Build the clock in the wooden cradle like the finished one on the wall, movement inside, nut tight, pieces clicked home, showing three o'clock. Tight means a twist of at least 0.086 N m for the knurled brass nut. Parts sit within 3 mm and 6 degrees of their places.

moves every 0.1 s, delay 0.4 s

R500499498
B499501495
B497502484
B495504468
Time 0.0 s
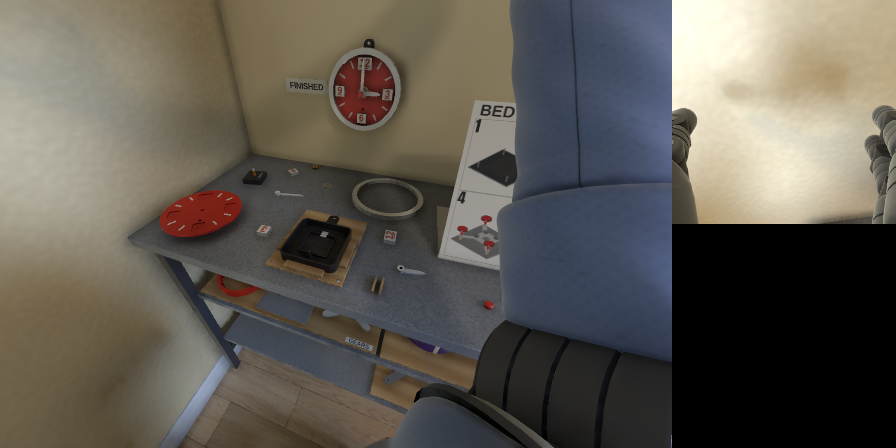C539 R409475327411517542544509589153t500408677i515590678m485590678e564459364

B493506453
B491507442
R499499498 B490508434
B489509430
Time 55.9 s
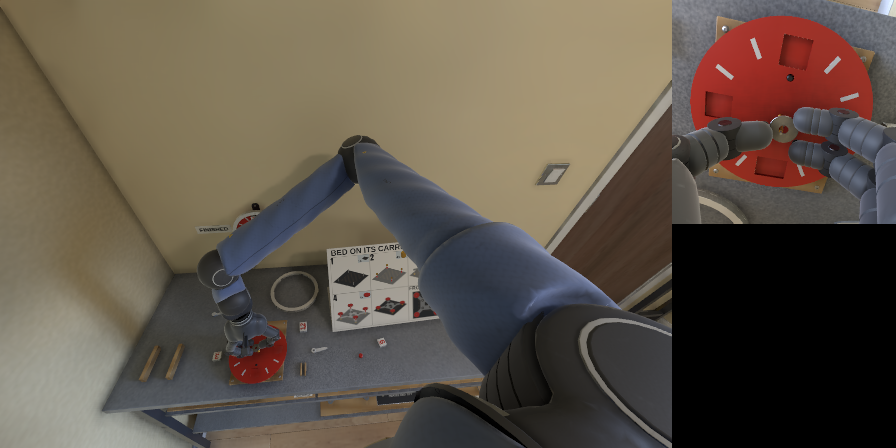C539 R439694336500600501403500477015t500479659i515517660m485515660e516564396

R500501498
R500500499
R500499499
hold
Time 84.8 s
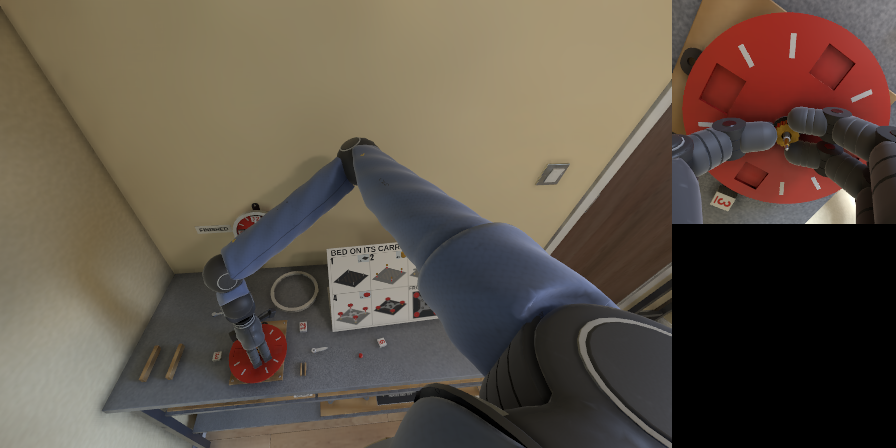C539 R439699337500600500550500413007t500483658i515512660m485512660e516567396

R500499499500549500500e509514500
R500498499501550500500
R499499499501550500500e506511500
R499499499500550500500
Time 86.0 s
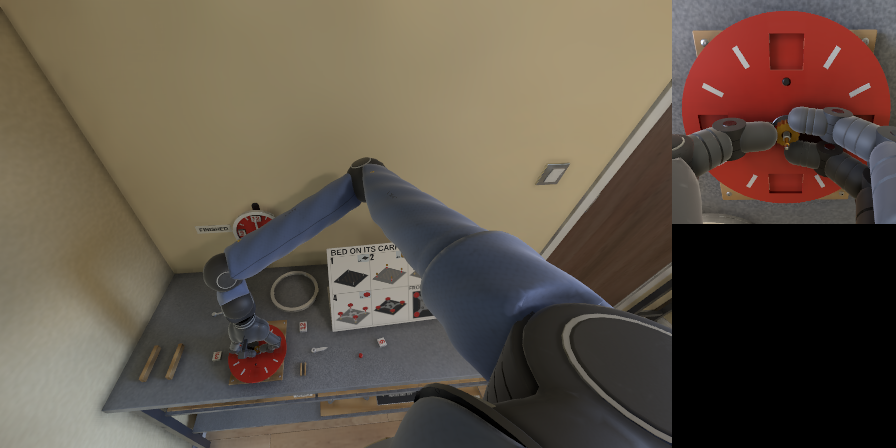C539 R439699336500600500400500498007t500483658i515513660m485511660e522580395

R499498500500518500500e506509499
R500499500500508500500
hold
hold
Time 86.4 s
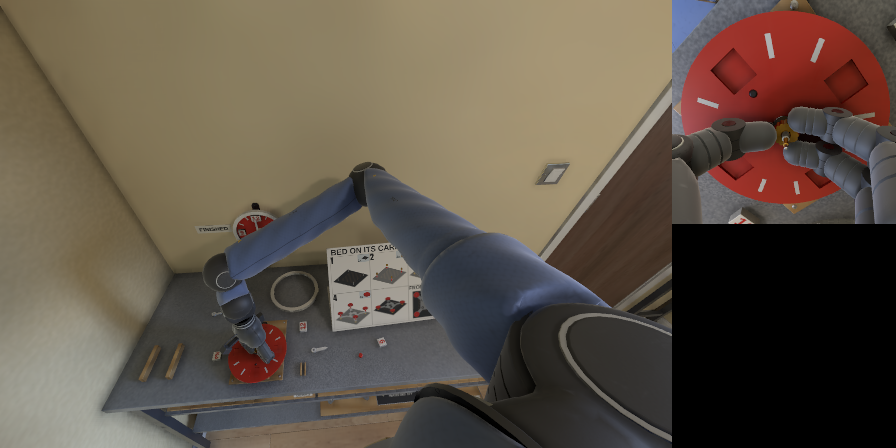C539 R439699336500600500425500567007t500482658i515512660m485511660e523581395

hold
Rt500504498i500496498m500498498
Rt500499500i500499500m500499500
Rt500499500i500502500m500501500
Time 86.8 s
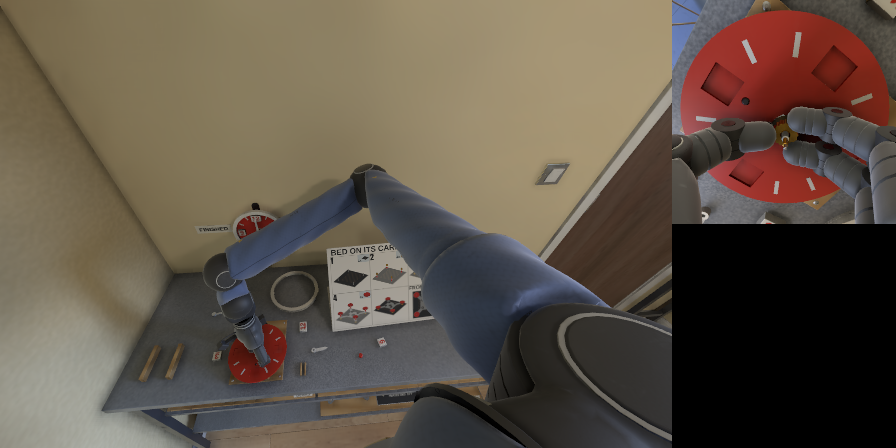C539 R439699336500600500438500578007t500482658i515512660m485510660e524583395

Rt500498500i500503500m500503500
Rt500497500i500504500m500504500
Rt500496500i500507500m500509500
Rt500496500
Rt500499500m500505500
Rt500502500
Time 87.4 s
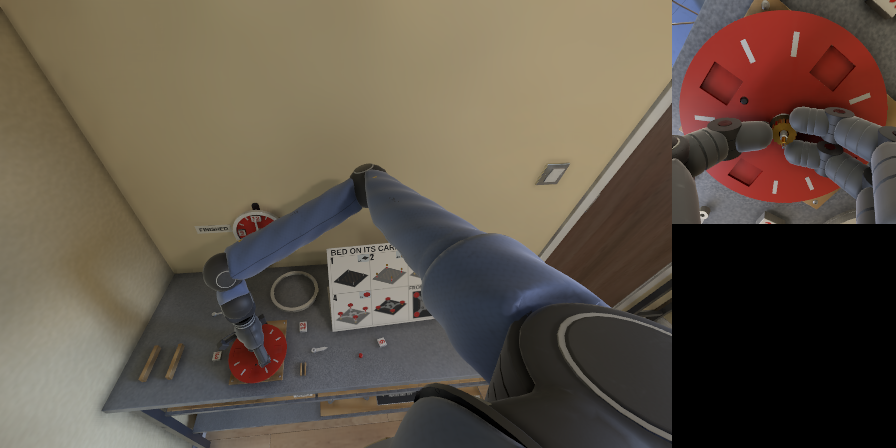C539 R439699336500600500438500578012t500479659i515514660m485512660e524583395

Rt500503500
R499499498500494500500e496490501
R499499499500482500500e491479502
R499498499500469500500
R500499499500458500500e496484502
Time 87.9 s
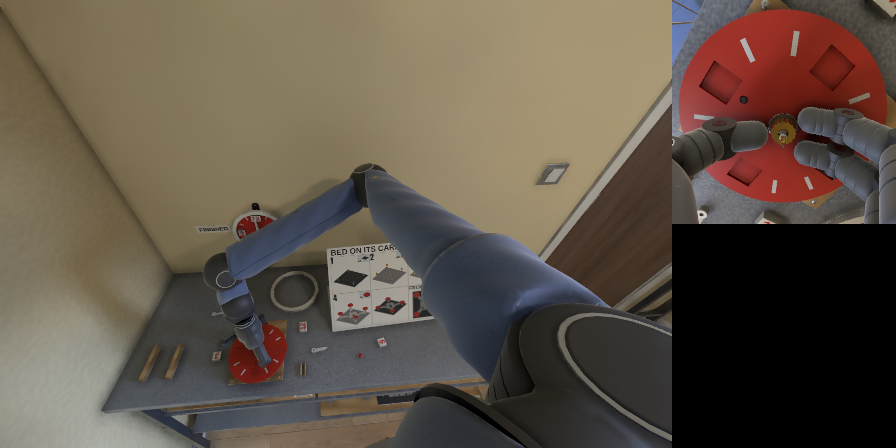C539 R439699336500600500437500578022t500476659i515520660m485520660e524583395

R500499500500453500500
R500498500500451500500
R500498499500450500500e497488501
R500499499500451500500
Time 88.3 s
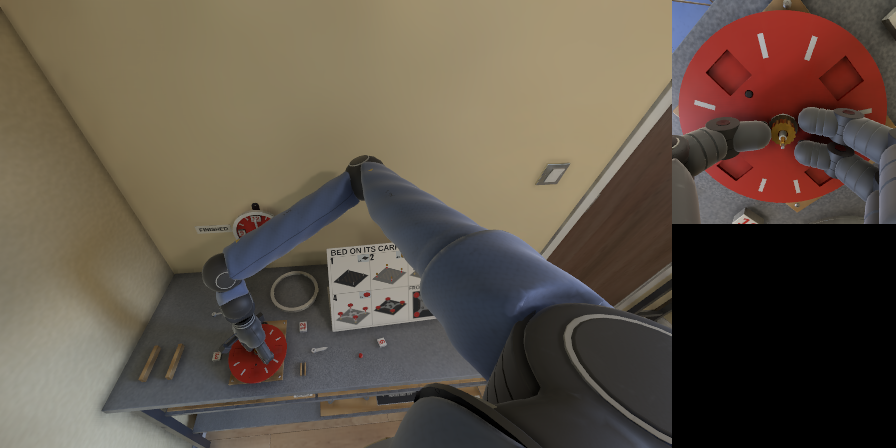C539 R439699336500600500420500560020t500478659i515521660m485520660e521577395

R499499499500451500500
R499499499500451500500e495488500
R499499499500453500500
R500498499500455500500e500497500
